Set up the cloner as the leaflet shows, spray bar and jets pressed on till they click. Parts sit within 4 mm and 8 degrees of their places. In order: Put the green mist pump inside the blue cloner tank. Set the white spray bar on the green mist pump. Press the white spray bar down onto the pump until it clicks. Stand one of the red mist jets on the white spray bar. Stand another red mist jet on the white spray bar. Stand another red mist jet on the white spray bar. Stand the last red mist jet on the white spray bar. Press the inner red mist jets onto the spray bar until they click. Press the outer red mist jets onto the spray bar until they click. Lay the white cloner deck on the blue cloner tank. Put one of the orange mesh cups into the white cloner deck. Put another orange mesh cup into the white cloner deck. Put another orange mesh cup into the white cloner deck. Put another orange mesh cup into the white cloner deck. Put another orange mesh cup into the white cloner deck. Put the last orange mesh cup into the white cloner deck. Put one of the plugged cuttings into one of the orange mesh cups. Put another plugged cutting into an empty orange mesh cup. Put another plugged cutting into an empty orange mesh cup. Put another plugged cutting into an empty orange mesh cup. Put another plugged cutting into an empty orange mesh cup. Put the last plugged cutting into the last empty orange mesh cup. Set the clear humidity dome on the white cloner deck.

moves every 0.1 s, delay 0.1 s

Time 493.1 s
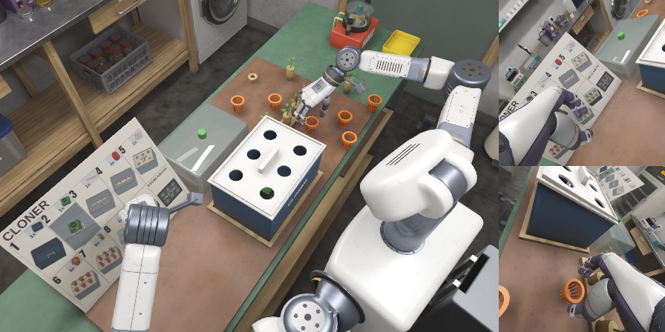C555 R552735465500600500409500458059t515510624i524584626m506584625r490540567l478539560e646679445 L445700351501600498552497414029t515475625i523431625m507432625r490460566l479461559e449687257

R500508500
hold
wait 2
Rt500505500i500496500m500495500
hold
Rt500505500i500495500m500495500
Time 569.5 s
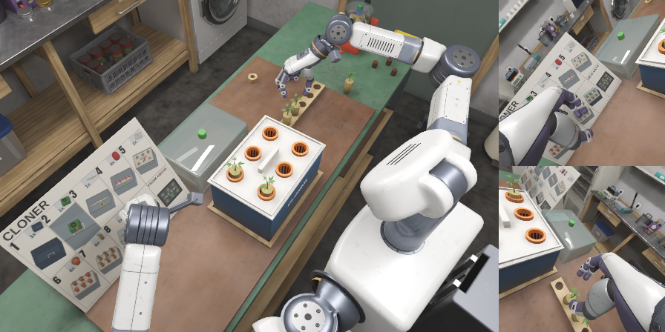C555 R537708472499598482400500506046t514516625i524577626m506578625r490540566l478539559e635671450 L445700351501600498552497414029t515475625i523431625m507432625r490460566l479461559e449687257

R510532539
R506543522500502500500
R503534508
R501516502
hold
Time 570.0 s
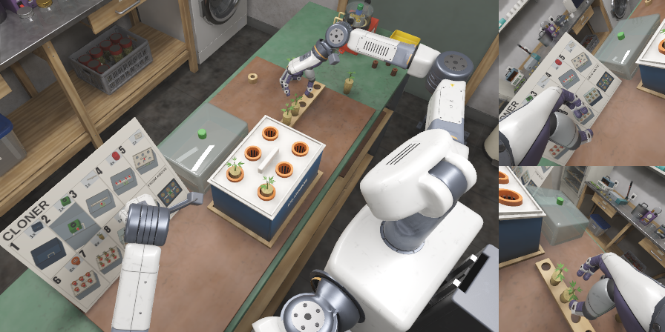C555 R540722483498598482400500509046t514516625i524577626m506578625r490540566l478539559e635676450 L445700351501600498552497414029t515475625i523431625m507432625r490460566l479461559e449687257

hold
hold
hold
R500518499e500500500
R500535498
R500540498
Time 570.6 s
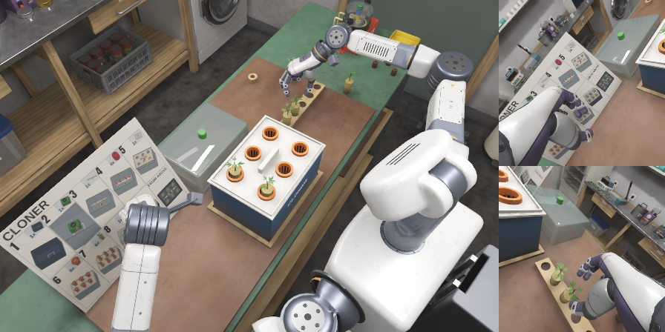C555 R540726483499598482400500509046t514516625i524577626m506578625r490540566l478539559e635677450 L445700351501600498552497414029t515475625i523431625m507432625r490460566l479461559e449687257

R500531499
R500517500
R500506500
hold
hold
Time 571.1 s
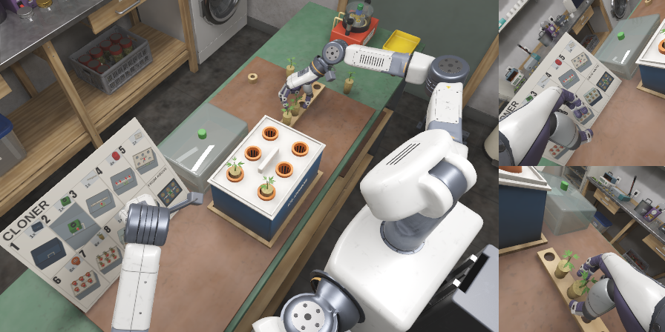C555 R540736482498598482400500509046t514516625i524577626m506578625r490540566l478539559e635679451 L445700351501600498552497414029t515475625i523431625m507432625r490460566l479461559e449687257

Rt501505500i500494500m500495500
hold
Rt500505500i500494500m500495500
Rt500504500i500494500m500495500
Rt500504500i500494500m500495500
Rt500505500i500494500m500495500
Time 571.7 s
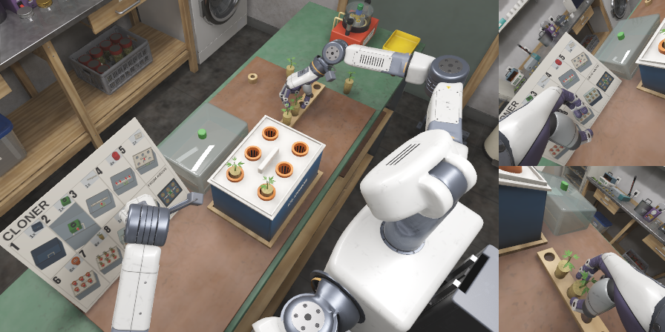C555 R540736482498598482400500509032t515522625i524568626m506570625r490540566l478539559e635679451 L445700351501600498552497414029t515475625i523431625m507432625r490460566l479461559e449687257

Rt500505500i500494500m500495500
Rt500505500i500494500m500495500
Rt500500499i500499499m500495500
Rt500504499i499496499m500499500
Rt501509498i499495499m500499499r500500498l501500498
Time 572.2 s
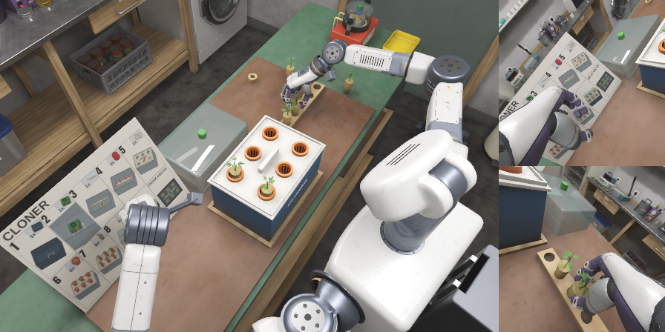C555 R540736482498598482400500509025t515524625i524563626m506564626r490540566l478539559e635679451 L445700351501600498552497414029t515475625i523431625m507432625r490460566l479461559e449687257

Rr500500497
R500491500r500500497l501500497
R500475500m500498499r500500497
R499458500i499495498r500500497l500500498
R500448500
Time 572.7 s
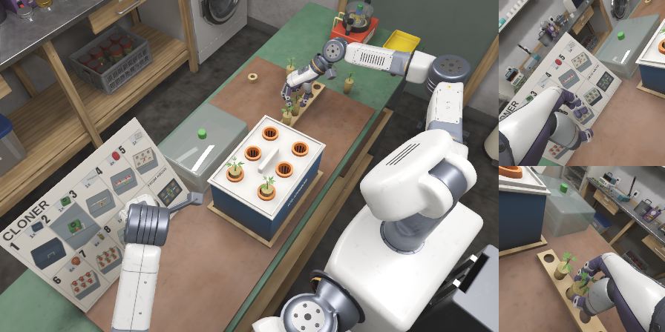C555 R540731482498598482400500509022t515526624i524563626m506565625r490540562l479539556e635678450 L445700351501600498552497414029t515475625i523431625m507432625r490460566l479461559e449687257

R500443500500499500500r500501498l500501498e496481500
R499441500500498500500
R497443495
R493445487500498500500
R488451477500497499500
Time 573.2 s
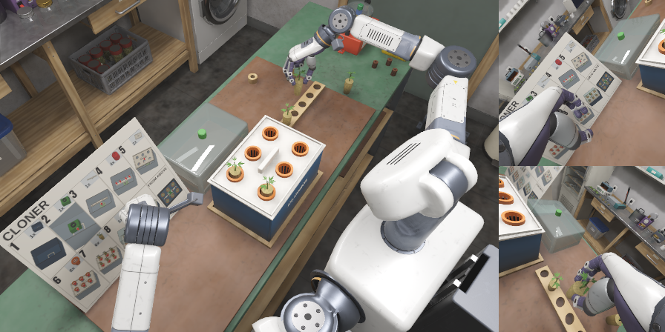C555 R539706482498598482400500508021t514527624i524562626m506564625r490541560l479540554e633671450 L445700351501600498552497414029t515475625i523431625m507432625r490460566l479461559e449686256

R482461466500497499500e491483499
R477473456500497500500e491483499
R474483451500497500500
R473490449500496500500
R473496448
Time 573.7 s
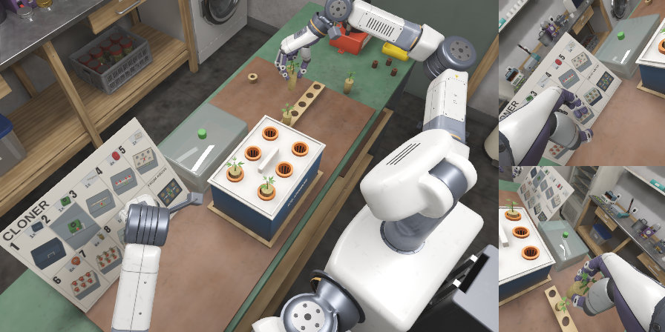C555 R529688463500599483400500502021t515527624i524562626m506564625r490541560l479540554e628662450 L445700351501600498552497414029t515475625i523431625m507432625r490460566l479461559e449687257

R472500448499497500500e485490501
R473502447499497500500e482487500
R473502448500497500500
R473501448500497501500
R473502448500497501500
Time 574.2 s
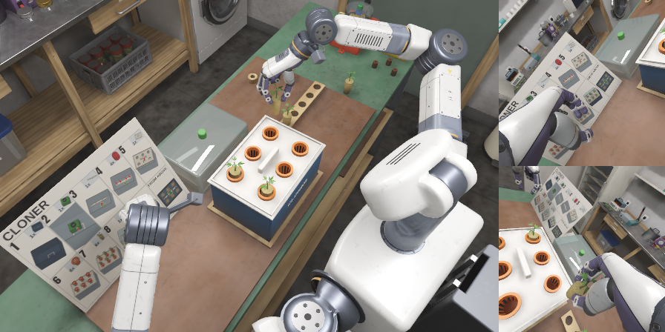C555 R516688437501599483400501497021t515527624i524562626m506564625r490541560l479540554e618657450 L445700351501600498552497414029t515475625i523431625m507432625r490460566l479461559e449687257

R473502448499497500500e470485498
R475506452499497500500e470484496
R478512459500497500500
R486514471
R493509486
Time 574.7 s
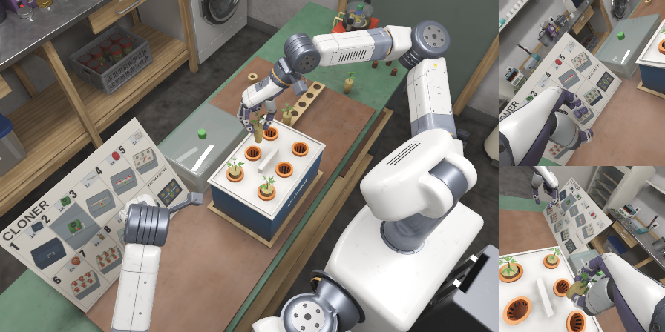C555 R504691415502599483400501492021t515527624i524562626m506564625r490541560l479540554e605651449 L445700351501600498552497414029t515475625i523431625m507432625r490460566l479461559e449687257

hold
hold
hold
R499509499
R499519498
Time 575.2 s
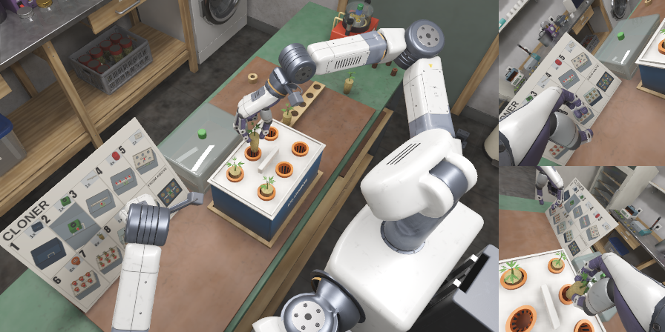C555 R503693413502599483400500492021t515527624i524562626m506564625r490541560l479540554e604651449 L445700351501600498552497414029t515475625i523431625m507432625r490460566l479461559e449687257

R499527499
R500528500
R500523500
R501517500
R500509500
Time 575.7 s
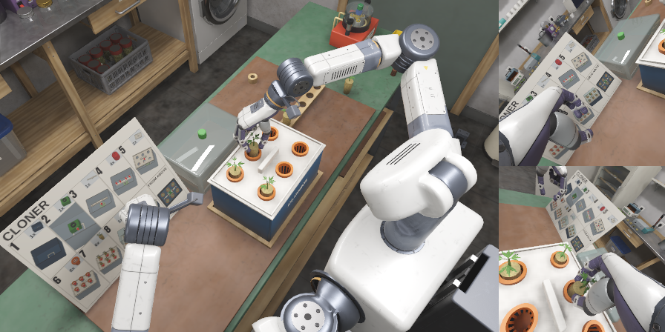C555 R502704412502599483400500492021t515527624i524562626m506564625r490541560l479540554e604656451 L445700351501600498552497414029t515475625i523431625m507432625r490460566l479461559e449687257

Re501499500
Rt502505499m500498499r500501499
hold
hold
Rt501503500i500498500m500499500
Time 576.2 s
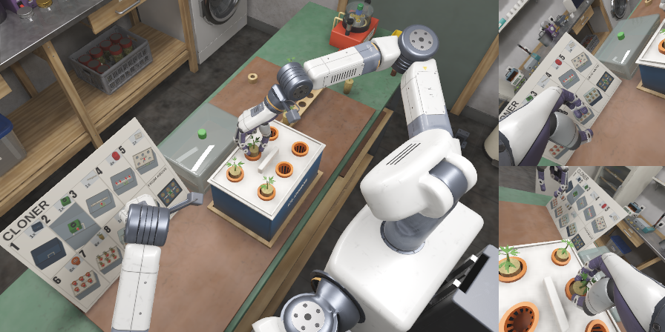C555 R502706412502599483400500492021t515527624i524562626m506564624r490542559l479540554e604656451 L445700351501600498552497414029t515475625i523431625m507432625r490460566l479461559e449687257

Rt499500500i500499500m500501500r500499500
Rt500498500i500502500m500503500
Rt500496500i500504500m500505500
Rt500490500i500514500m500510501r500500502l500500502
Ri500513500m500510501r500499503l500499503
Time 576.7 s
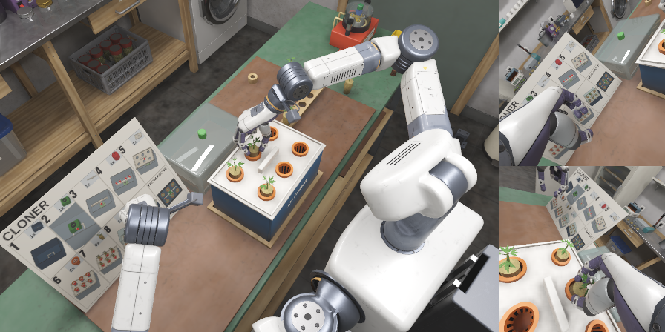C555 R502706412502599483400500492028t515524624i524566626m506568625r490541559l479540554e604656451 L445700351501600498552497414029t515475625i523431625m507432625r490460566l479461559e449687257

Rt500494500m500508501r500498503l500499504
Rm500504500r500499503l501499503
Rl500500502
Rr500500502l500500502
R500490500r500500502
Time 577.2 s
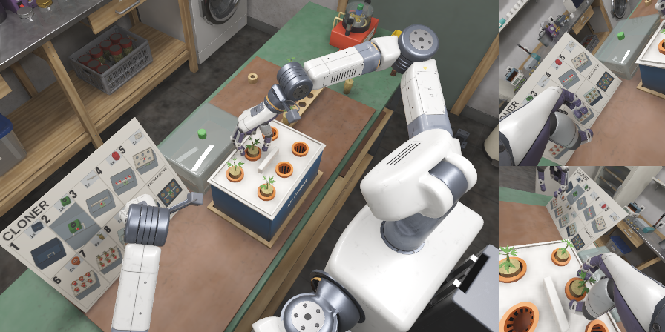C555 R502706412502599483400500492046t515516624i524577626m506577625r490540564l479539559e604656451 L445700351501600498552497414029t515475625i523431625m507432625r490460566l479461559e449687257

R500473500i499500500
R500457501e502484494
R501450502e502482493
R506461512500499500500e507490496
R515485530e519507503
